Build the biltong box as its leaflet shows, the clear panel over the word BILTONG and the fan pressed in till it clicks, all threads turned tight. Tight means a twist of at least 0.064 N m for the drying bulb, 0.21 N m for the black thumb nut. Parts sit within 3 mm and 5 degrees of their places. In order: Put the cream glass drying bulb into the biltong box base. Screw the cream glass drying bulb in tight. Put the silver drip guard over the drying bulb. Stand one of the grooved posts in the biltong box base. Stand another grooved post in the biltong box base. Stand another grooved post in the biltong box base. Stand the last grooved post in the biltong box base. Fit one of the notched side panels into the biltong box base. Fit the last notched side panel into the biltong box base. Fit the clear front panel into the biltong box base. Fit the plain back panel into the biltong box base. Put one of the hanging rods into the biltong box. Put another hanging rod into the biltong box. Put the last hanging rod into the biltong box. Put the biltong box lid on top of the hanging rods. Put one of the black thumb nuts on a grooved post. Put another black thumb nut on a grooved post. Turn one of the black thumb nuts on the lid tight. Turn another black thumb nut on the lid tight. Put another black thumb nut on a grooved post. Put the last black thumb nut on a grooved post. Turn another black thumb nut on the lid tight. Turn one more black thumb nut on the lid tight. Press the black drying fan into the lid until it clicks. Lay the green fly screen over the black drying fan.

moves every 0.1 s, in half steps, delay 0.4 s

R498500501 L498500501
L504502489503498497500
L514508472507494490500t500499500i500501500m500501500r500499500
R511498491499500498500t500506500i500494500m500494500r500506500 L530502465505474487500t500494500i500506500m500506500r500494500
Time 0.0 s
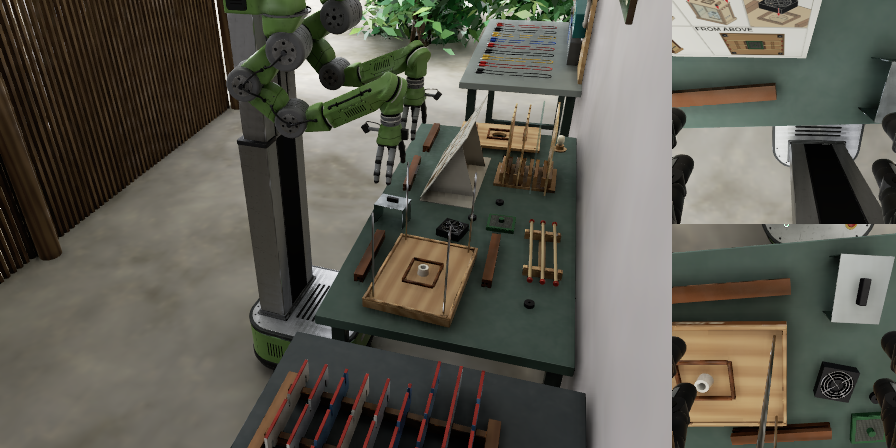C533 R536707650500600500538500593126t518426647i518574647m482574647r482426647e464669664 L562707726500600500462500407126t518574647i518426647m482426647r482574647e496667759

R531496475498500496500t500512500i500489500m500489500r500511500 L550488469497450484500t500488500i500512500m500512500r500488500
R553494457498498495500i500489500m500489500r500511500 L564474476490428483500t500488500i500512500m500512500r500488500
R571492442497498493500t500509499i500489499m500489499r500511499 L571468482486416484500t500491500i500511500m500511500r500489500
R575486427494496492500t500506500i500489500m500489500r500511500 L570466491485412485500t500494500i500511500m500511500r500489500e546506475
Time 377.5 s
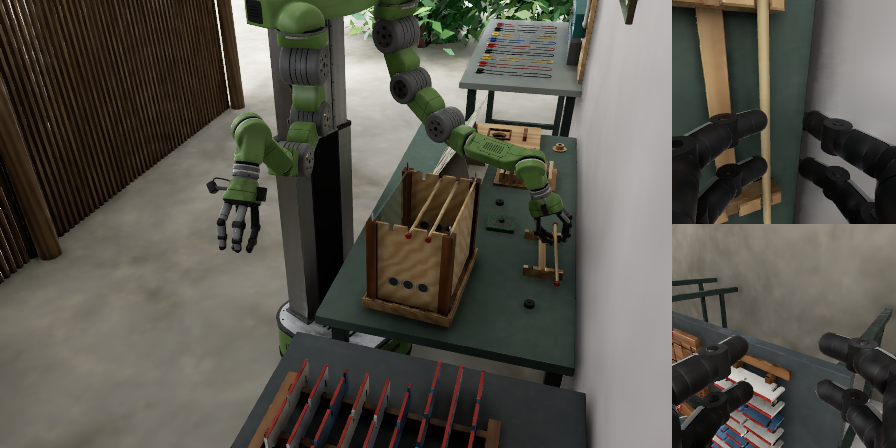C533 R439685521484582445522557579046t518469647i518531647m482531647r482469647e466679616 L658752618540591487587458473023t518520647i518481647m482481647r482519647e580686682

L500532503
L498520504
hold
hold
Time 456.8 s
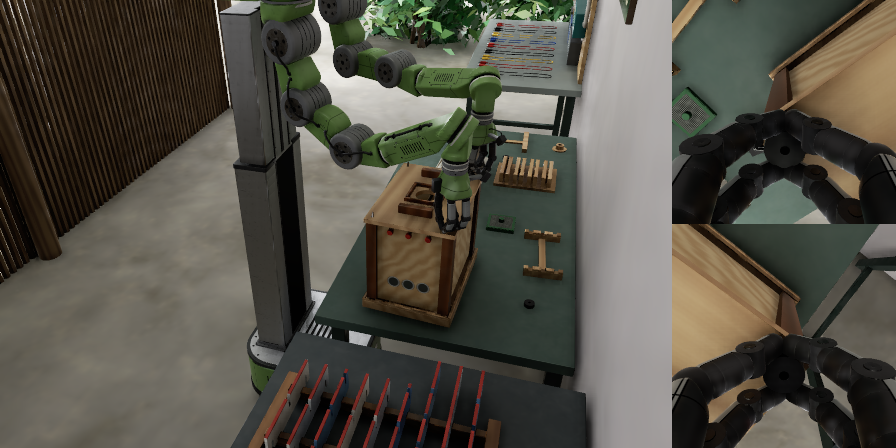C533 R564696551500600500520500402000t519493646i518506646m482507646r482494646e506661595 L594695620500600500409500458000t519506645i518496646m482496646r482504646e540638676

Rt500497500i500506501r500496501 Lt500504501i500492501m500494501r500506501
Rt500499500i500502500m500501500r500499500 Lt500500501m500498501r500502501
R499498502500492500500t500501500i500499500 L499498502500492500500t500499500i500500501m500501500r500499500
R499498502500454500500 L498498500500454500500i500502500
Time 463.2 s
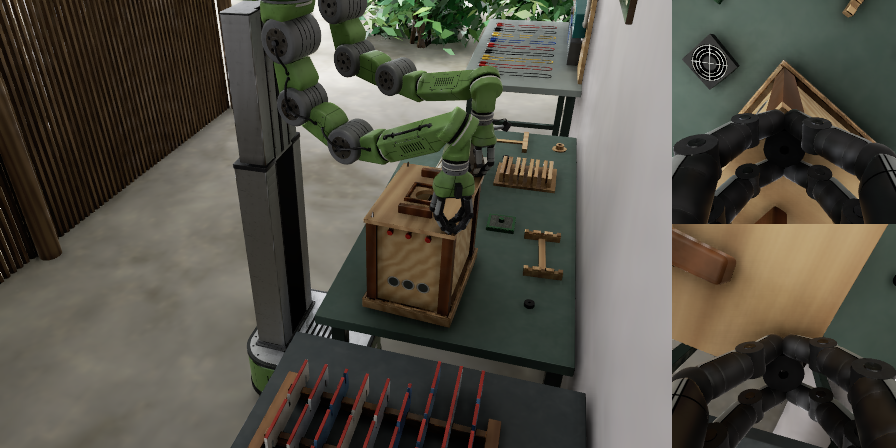C533 R564696551500600500600500495000t519493646i518506645m482507646r482495646e505658596 L593695620500600500517500401000t519506646i518494646m482494646r482506646e541644676

R497496505500616500500 L497498505500616500500
R497496505500592500500t500505498i500494497m500492496r500507497 L497498505500592500500t499496498i500508496m500507497r500493497
R497498505500548500500t500500499i500499499m500498498r500501499 L497498505500548500500t499501500i500502499m500501499r500499499
Rt500494500i500506501m500505500r500493500 Lt499506501i500495500m500494501r500506501
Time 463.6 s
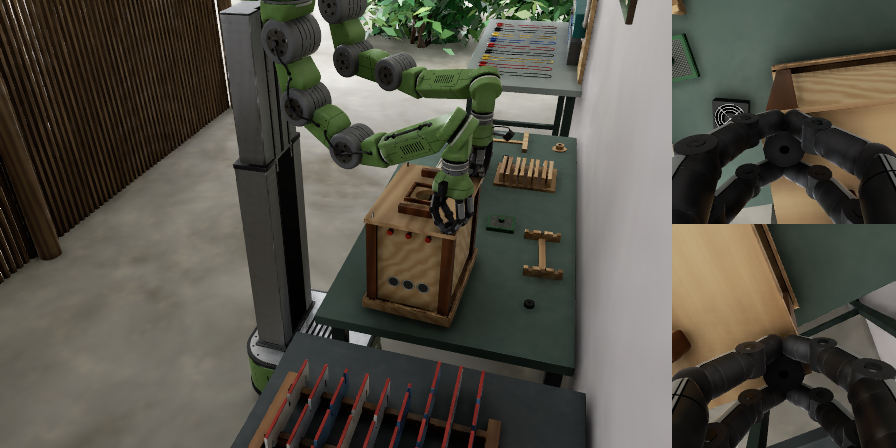C533 R564696551500600500564500423000t519493646i518506645m482507646r482495646e506661595 L594695620500600500438500421000t519506646i518494646m482494646r482506646e540640676

R497496505t499492501i500508501m500507501r500491501 Lt499508501i500492500m500492501r500508501
Rt499492501i500509501r500490501 Lt499508501i500492500m500491501r500508501
Ri500508501m500506501r500491501 Lt500506501i500492501m500492501r500506501
Rt500499500i500505501m500503500r500497500 Lt500502500i500494501m500497500r500502500
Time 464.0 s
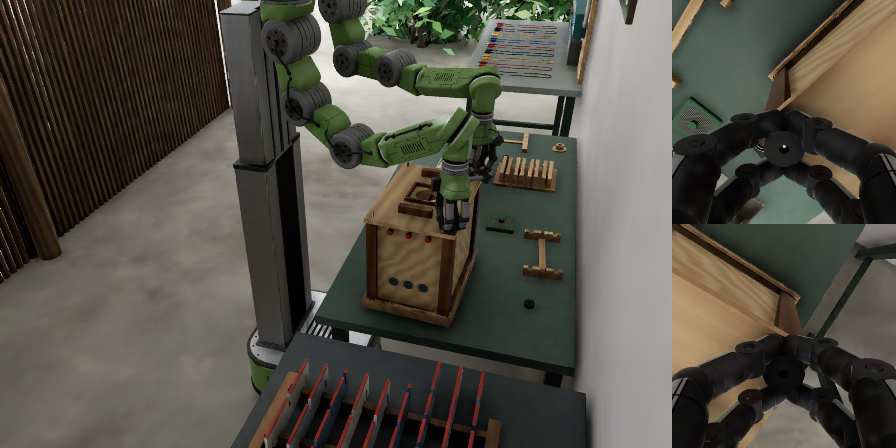C533 R564696551500600500516500401000t519493646i518507645m482508646r482495646e506661595 L594695620500600500407500462000t519507646i518493646m482493646r482507646e540637676

Ri500501500m500501500 Lt501500500i500498501m500500499
R499498502500476500500i500499500r500502500 L498498500500476500500t500499500i500501500m500501500
R499498502500432500500i500498500 L498498500500432500500t500499500m500501500
R499498502500398500500r500501500 L499498502498396500500
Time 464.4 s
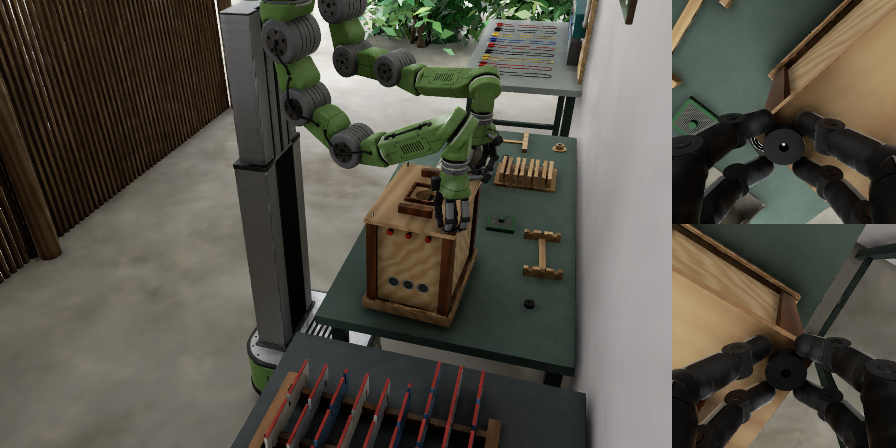C533 R564695551500600500517500401015t518484647i518516646m482514647r482484647e506661595 L593695620500600500407500462015t518515647i518485647m482484647r482515647e540637676

R499498502500384500500 L499500504498384500500
R499496504500382498500 L497500505500382500500i500501500
R499496504500382500500 L499498502502384500500
R499496502500384500500 L499498502500384500500
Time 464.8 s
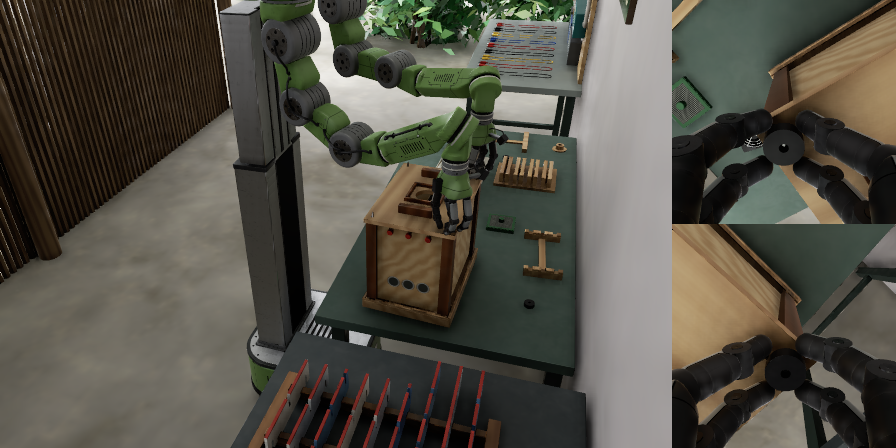C533 R564695551500600500546500411014t518485647i518515647m482515647r482485647e506660595 L593695620500600500423500436015t518515647i518484647m482485647r482515647e540638676

R499498502500384500500 L499498502500382498500
R499498502500384500500 L499498502500382500500
R497498503500382500500 L499498502500384500500
R499498502500382500500 L499498504500384500500
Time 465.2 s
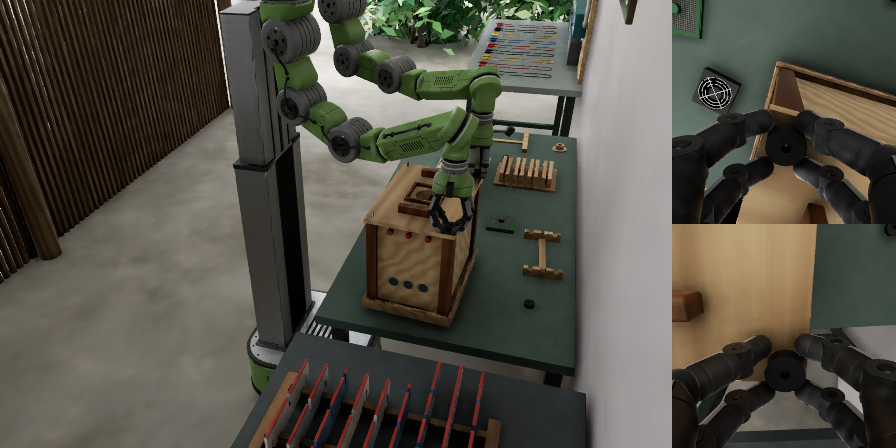C533 R564695551500600500597500474014t518485647i518515647m482515647r482485647e505657596 L593695620500600500495500400014t518515647i518485647m482485647r482515647e541642676

R499498502500384500500 L499500504500382500500
R499498504500384500500 L499498502500382500500
R499496502500382500500 L499498502500382500500
R499498502500384500500 L499498502500384500500
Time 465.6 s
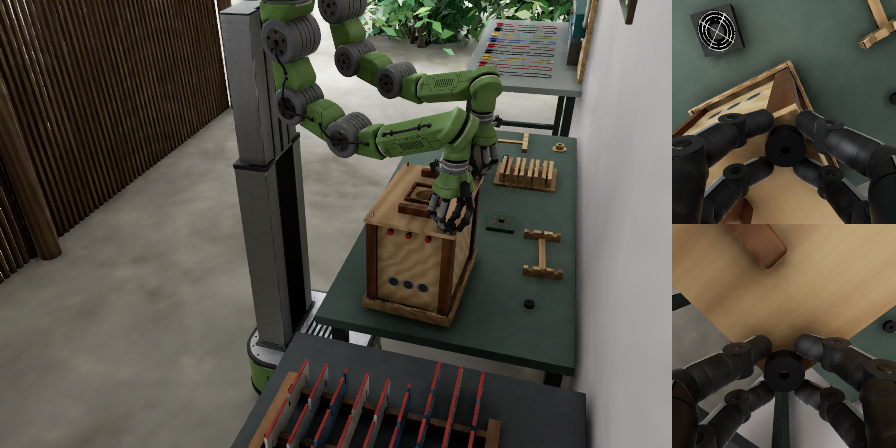C533 R564695551500600500584500554014t518485647i518515647m482515647r482485647e504654596 L593695620500600500571500430013t518515647i518485647m482485647r482515647e541646675

R499498502500384498500 L499498502500384500500
R497498503500382498500 L497498503500382500500
R497498503500382500500 L499498502500384500500
R499496502498382500500 L499498502500384500500
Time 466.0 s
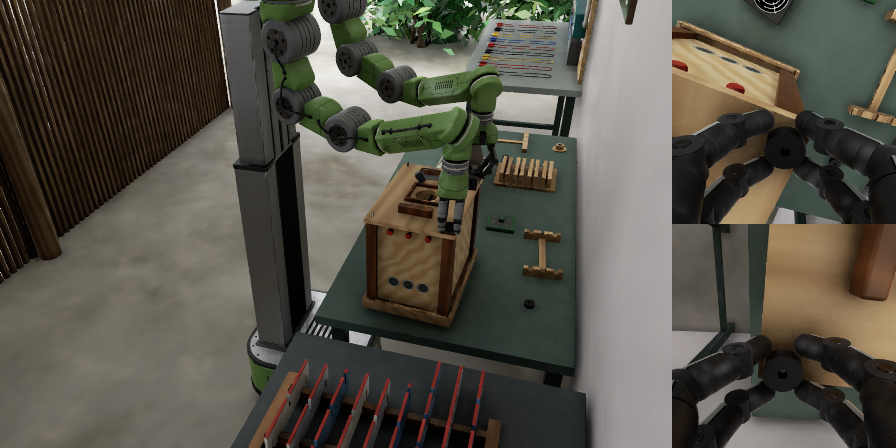C533 R564695551500600500517500599014t518485647i518515647m482515647r482485647e504650597 L593695620500600500600500505013t518515647i518485647m482485647r482515647e541649675

R499496504500384500500 L499500504500382500500
R499498504500384500500 L499498502500382500500
R499498502500382500500 L499498502500382500500
R499498502500384498500 L499498502500384500500
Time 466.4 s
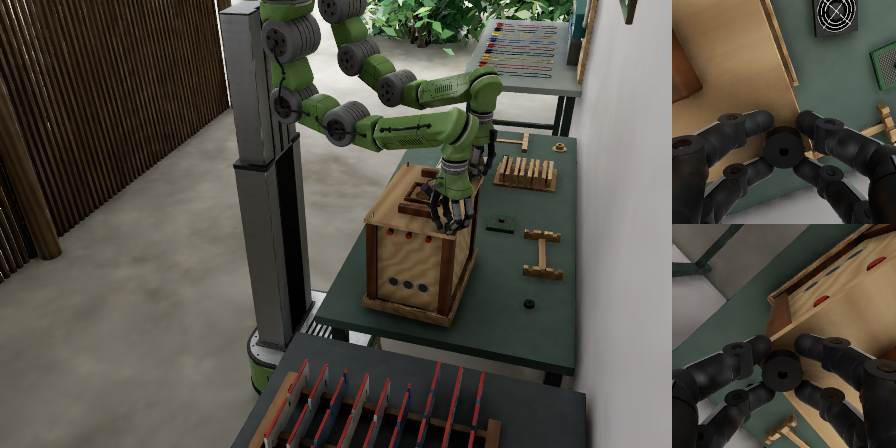C533 R564695551500600500438500579014t518485647i518515647m482515647r482485647e503646597 L593695620500600500564500577013t518515647i518485647m482485647r482515647e542652675

R497498503500384498500 L497500505500384500500
R497498503500384500500e500476500 L497498505500384500500
R499496502500382500500 L499498504500382500500
R499496502500382500500t500505500i500495500m500495500r500505500e504490499 L499498502500382500500t500494500i500505500m500505500r500495500e505506497
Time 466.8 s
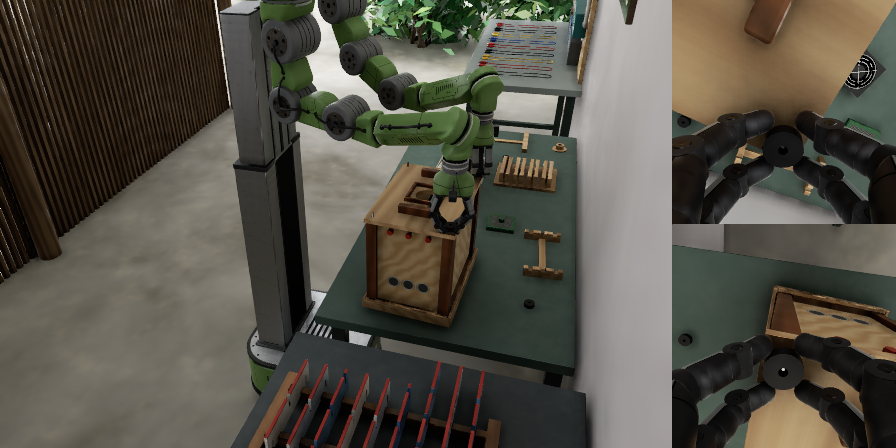C533 R564695551500600500400500507014t518485647i518515647m482515647r482485647e503643598 L593695620500600500485500599013t518515647i518485647m482485647r482515647e542654674

R499496502500384498500e502504500 L499498502500384498500e503504497
R499498502500408500500t500505500i500495500m500494500r500505500 L499498502500410498500t500494500i500506500m500505500r500495500
R499498502500452500500t500499500m500494500r500505500 L499496502500452500500t500494500i500499500m500505500r500494500
Ri500500499m500494500r500505500 L499496504500486500500t500499500i500498500m500501500r500495500
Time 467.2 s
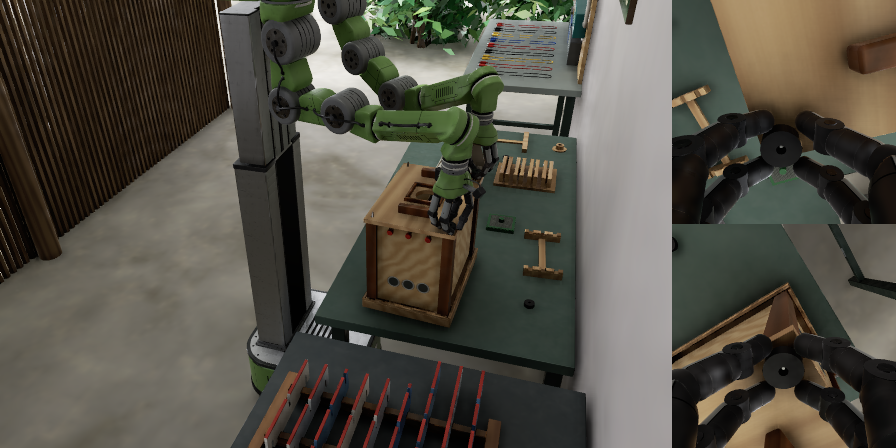C533 R564695551500600500428500431013t518485647i518515647m482515647r482485647e502638598 L593695620500600500417500555013t518515647i518485647m482485647r482515647e543657674

Rm500499500r500505500 Lt500497499i500503499m500503499r500498499
Rt500503499i500495498m500496498r500503498 Lt500494497i500511497m500509496r500492496
R499498504t500508498i500490497m500491496r500507496 Lt500493497
Rm500491496r500507496 Lt500493497i500511496m500509496r500492496
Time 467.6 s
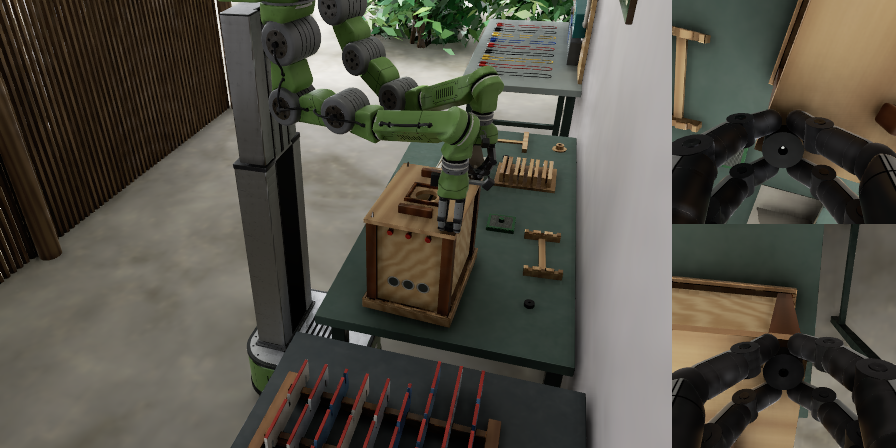C533 R564695551500600500472500404005t518489647i518510647m482509647r482491647e502638598 L593695620500600500400500506002t518508647i518490647m482489647r482509647e543657673

R499496506t500505498i500493497m500493496r500505497 L497498505t499493497i500510496m500508497r500492497
Ri500493498m500493497r500506498
hold
Rt500504498i500492497m500491496r500507497 Li500510495m500508496
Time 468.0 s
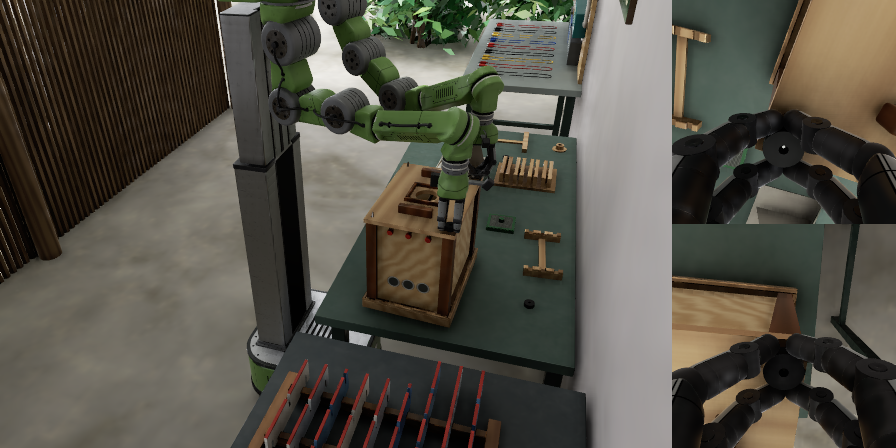C533 R564695551500600500472500404002t519491646i518508646m482507647r482493646e502638598 L594695620500600500400500506000t519506647i518492647m482493646r482507646e543657673

Rt500505498i500491496m500490496 Lt500496498i500508497m500506498r500494498
R499496504500508500500t500506498i500490495m500489495r500508496 L497498505500508500500t500495497i500509496m500507497r500493497
R497496505500546500500 L497498505500546500500i500510496m500508497
R497496505500588500500 L497498505500588500500t499495498i500508497m500506498r500494498
R497496505500612500500 L497498505498612500500i500509496m500507497r500493497
R497496505500618500500 L497498505498618500500t499494498i500510496m500508497r500492497
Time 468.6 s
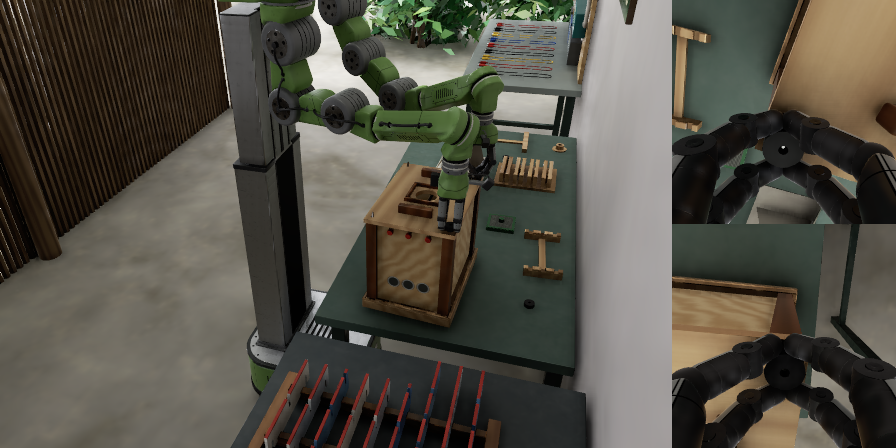C533 R564695551500600500472500404000t519492646i518508646m482507647r482494646e502638598 L593696620500600500400500507000t519505646i518492647m482493646r482506646e543658673

R498496507500618500500 L497498505500616500500i500510496m500509496r500491496
R499496506498620500500 L497498505500616500500t499494498
R499496506498620500500 L497498505500618500500i500510496
R497496505500618500500 L497498505500618500500r500491496
